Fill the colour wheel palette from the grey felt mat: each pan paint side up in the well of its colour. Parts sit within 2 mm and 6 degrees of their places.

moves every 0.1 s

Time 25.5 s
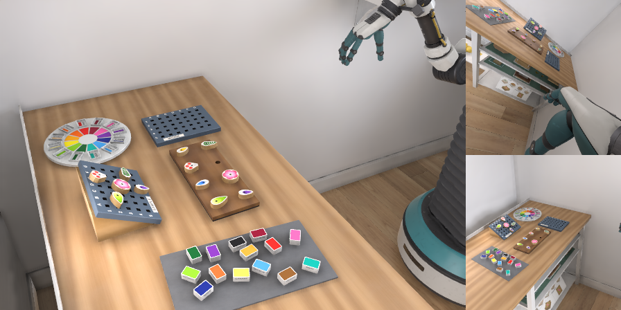C536 R601638566500600500404500473096t515488623i521606624m504606625r487607622l472604602e676647573

R501498499
R501494499
R502486500500500501500e500489502
R502478500e502480503
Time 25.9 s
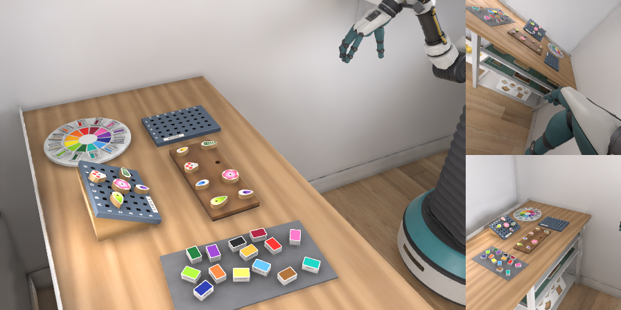C536 R601635566500600500404499473096t515488623i521606624m504606625r487607622l472604602e676645573

R502474499e503474504
R502480499e504477504
R501488499e505483505
R500497499500500499500
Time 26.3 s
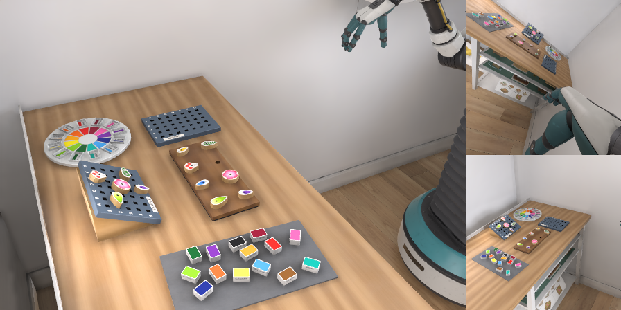C536 R601627566500600500404499473096t515488623i521606624m504606625r487607622l472604602e678636574

hold
hold
hold
hold
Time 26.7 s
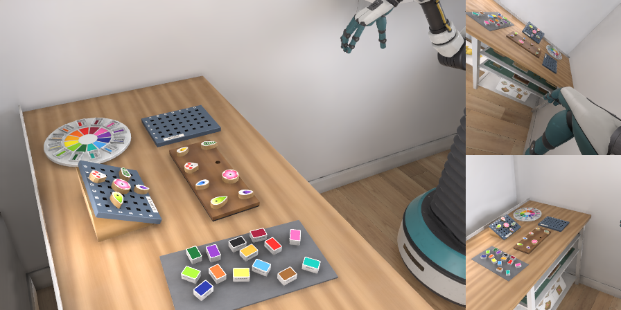C536 R601628566500600500404500473096t515488623i521606624m504606625r487607622l472604602e678636574

hold
hold
Ri501500500r500487501l500497502
Ri502500500m501500500r500460494l502476507
Rm502500500r502439468l506444494
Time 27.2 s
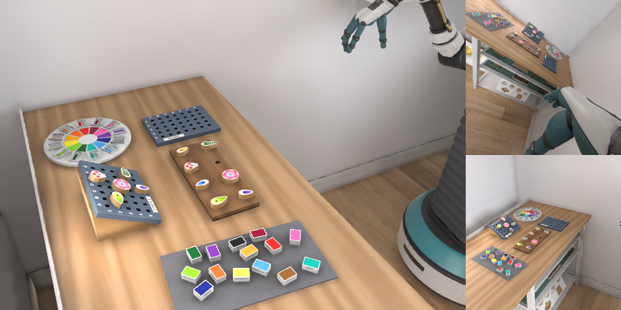C536 R601628566500600500404500473096t515488623i522605624m504606625r487590622l472598606e678636574

Ri502500500m502500500r503448451l507439465
Rr502475452l504461454
Rr501495473l502490464
Rl500500488
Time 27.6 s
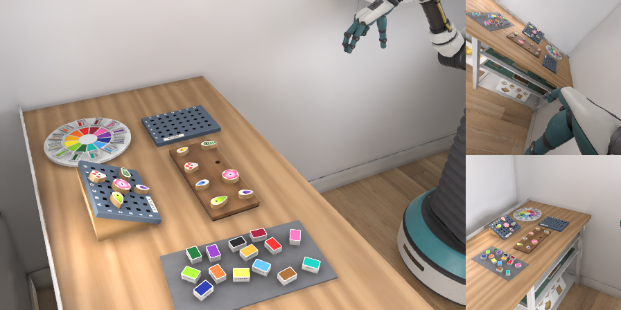C536 R601628566500600500404500473096t515488623i524605624m506606625r490540569l478538565e678636574

Rl501500498
Rl501500498 B501499502
Rl501500498 B505498506
B510497511
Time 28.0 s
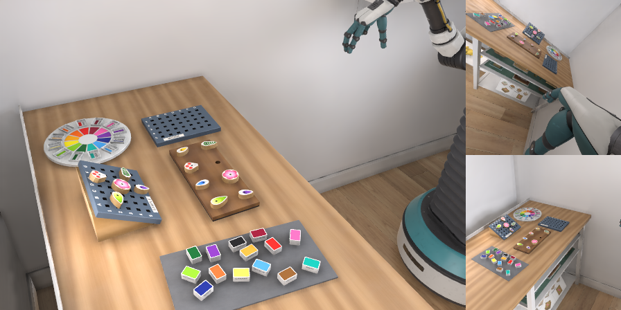C536 R600628565500600500404500472096t515488623i524605624m506606625r490540566l479538561e677636574

Rl500500499 B515495516
B519493521
B524491526
Rl500501499 B528490531
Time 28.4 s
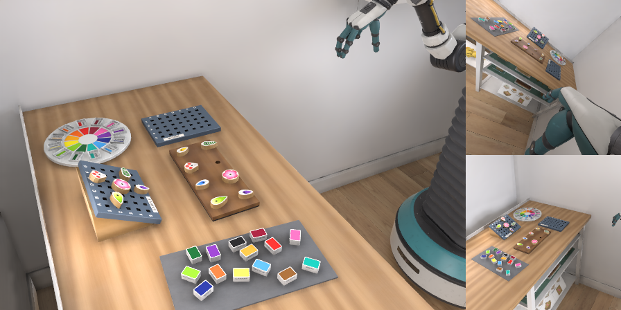C536 R592628556500600500406500466096t515488623i524605624m506606625r490540566l479538561e668636570

B531489535
B534488539
B538487542
B541486545
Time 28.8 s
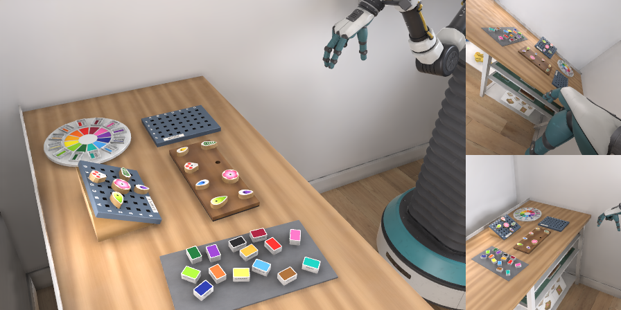C536 R581628540500600500410500457096t515488623i524605624m506606625r490540566l479539560e653635560

B543485548
B545484551
B548484553
B549484554
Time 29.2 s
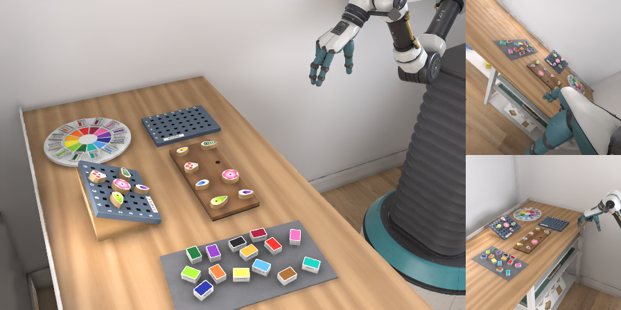C536 R567628515500600500417500444096t515488623i524605624m506606625r490540566l479539560e635635546

B550484555
B549484554
B549484555
B549484555
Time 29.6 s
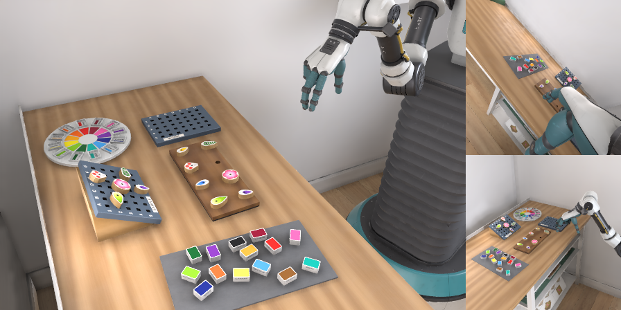C536 R556628485500600500428500431096t515488623i524605624m506606625r490540566l479539560e618635526

B548484553
B546484551
B544485550
B542486547
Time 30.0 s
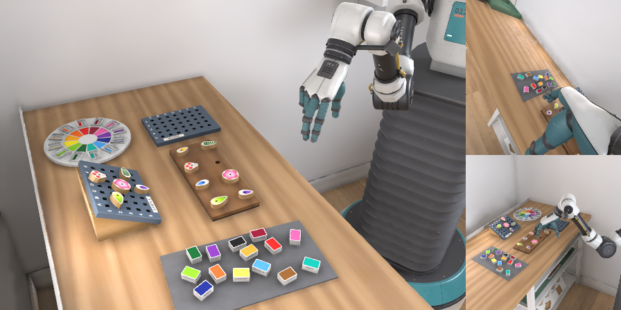C536 R550628451500600500442500419096t515488623i524605624m506606625r490540566l479539560e606635505

B539487543
B537487541
B533488537
B530489533
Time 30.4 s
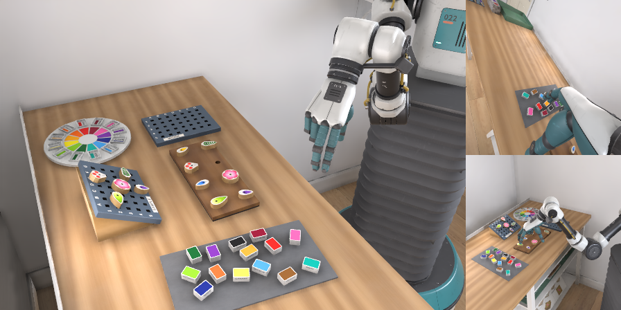C536 R551628429500600500451500413096t515488623i524605624m506606625r490540566l479539560e598635488

B525491528
B521493524
B517494519
B512495514
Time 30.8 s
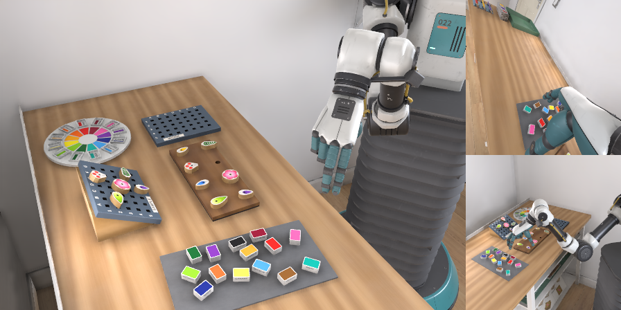C536 R552628412500600500459500409096t515488623i524605624m506606625r490540566l479539560e595635477

B508497509
hold
hold
hold
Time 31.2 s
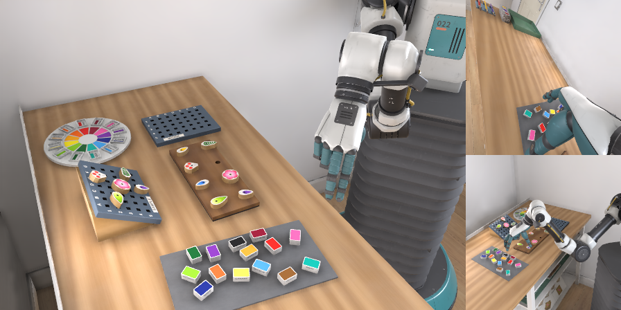C536 R552628409500600500461500408096t515488623i524605624m506606625r490540566l479539560e594636474

hold
hold
R493502493t500504501i500494501m500495500
R484506486500499500500t500512501i500485501m500488500
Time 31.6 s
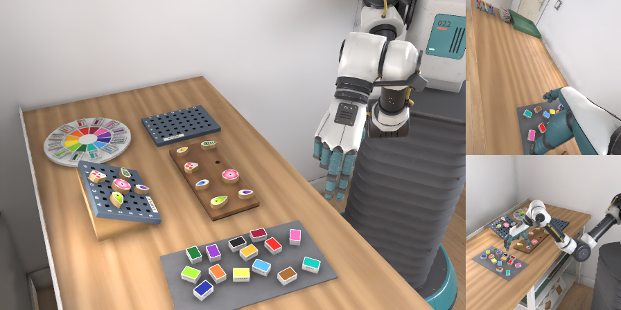C536 R551628408500600500461500408096t515488623i524604625m506605625r490540566l479539560e593635474

R476509480500498500500t500511501i500486501m500488500
R472510477500497500500t500513500i500489500m500488500
R473510478499498501500t500512500i500489500m500488500
R478508481499499501500t500513500i500489500m500488500
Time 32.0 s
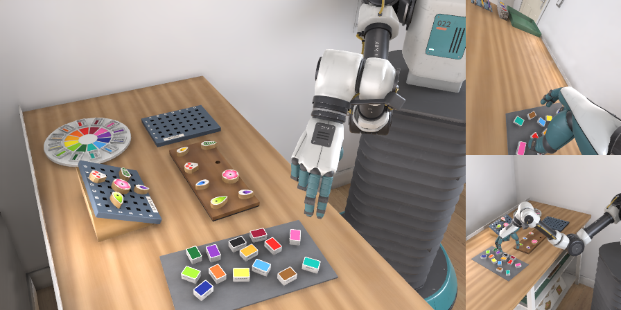C536 R540633399500600501464501407069t515504624i524587626m506590625r490540566l479539560e582632474

R485505486499499501500t500513500i500489500m500488500
R491502492t500511500i500488500m500488500
R496501496t500510500i500495500m500489500
R499500499t500503500i500495500m500495500
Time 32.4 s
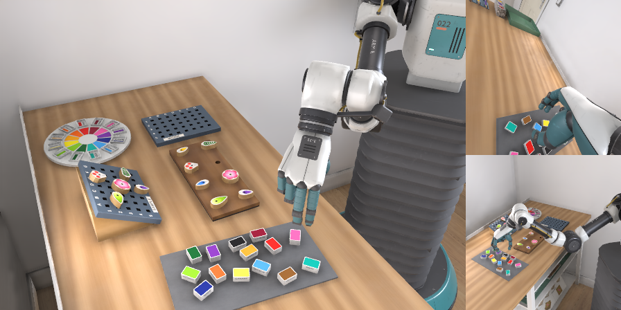C536 R535636394500600500465500406040t515518624i524573626m506574625r490540566l479539560e578630473

Rt500502500m500496500
R502499501500500500500t500499500m500499500
Rt500505499i500497499m500497499r500500499l500500499
Rt500503500i500499500m500499500r500500499l501500500
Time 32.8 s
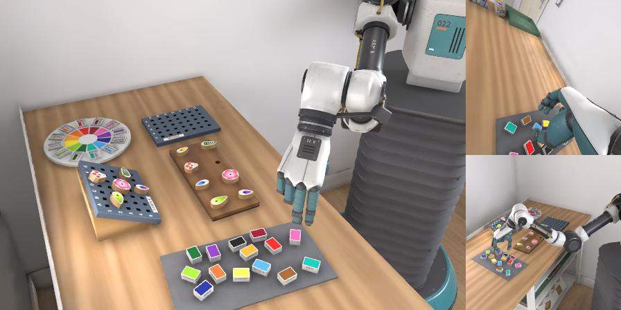C536 R535636394500600500465500406033t515522624i524570625m506570625r490540566l478539559e578630473

Rt500504499i500498499m500498499
Rt500499500i500501500m500501500r500500501
Rt500500501
Rt500499501
hold
R502497501
R503497501
R502497501
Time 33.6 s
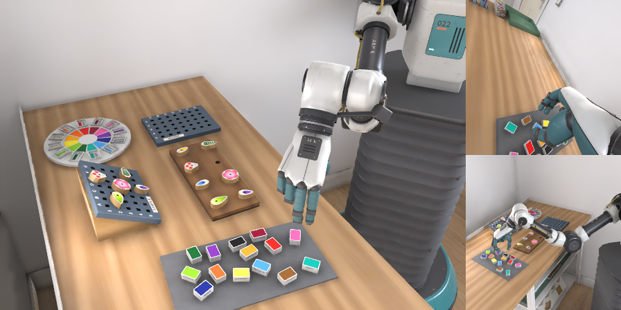C536 R535636394500600500465500406033t515523625i524571625m506571625r490540566l479539560e578630473

hold
hold
hold
R507505501
R513514501
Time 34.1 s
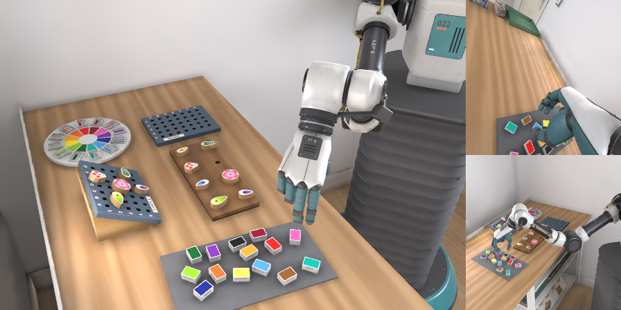C536 R536636394500600500465500406033t515523625i524571625m506571625r490540566l479539560e579630474

R515528501
R512538501
R508544501500501500500
R504541501
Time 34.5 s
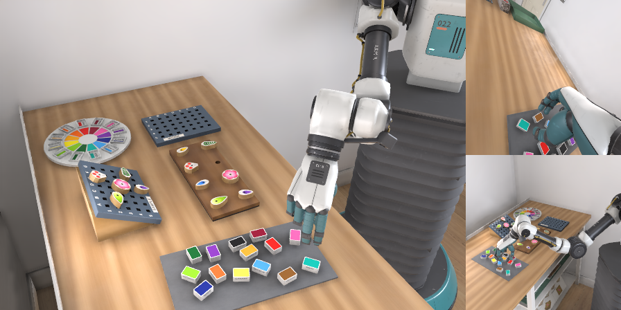C536 R540652395500600500464500407033t515523625i524571625m506571625r490540566l479539560e584639478

R503533501
R502526501
R502518500
R501512500
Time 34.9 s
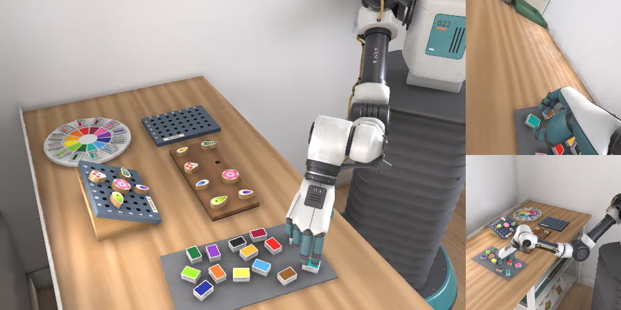C536 R541664395500600500464500407033t515523625i524571625m506571625r490540566l479539560e586643482

R501506500
R501502501
hold
hold
